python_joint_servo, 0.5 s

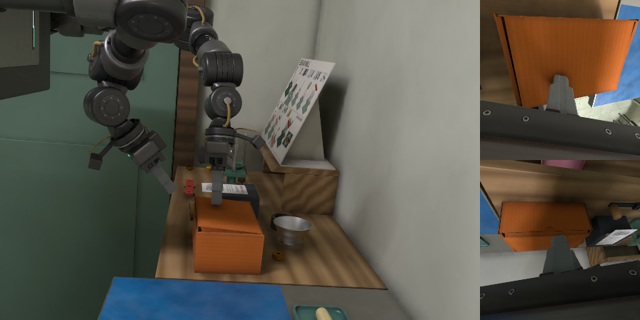R joints 95 2 -120 127 -67 -52 5, 458 -24 968, 57 27 -77, -45 89 -2, 0. L joints 91 11 -114 85 -49 6 -19, 555 20 936, 3 -31 -95, -9 -95 31, 0. Torso joints 814. Base. Camera 589 -963 1259, 1 97 -23, 100 1 9
right.servo_j([1.658, 0.036, -2.101, 2.210, -1.163, -0.914, 0.090])
right.gripper.move(0.000)
left.servo_j([1.595, 0.186, -1.982, 1.485, -0.854, 0.106, -0.327])
left.gripper.move(0.000)
torso.move(0.814)
base.move(0.000, 0.000, 0.000)

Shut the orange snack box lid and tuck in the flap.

right.servo_j([1.698, 0.015, -2.107, 2.269, -1.222, -0.901, 0.201])
left.servo_j([1.575, 0.182, -1.989, 1.473, -0.843, 0.095, -0.338])
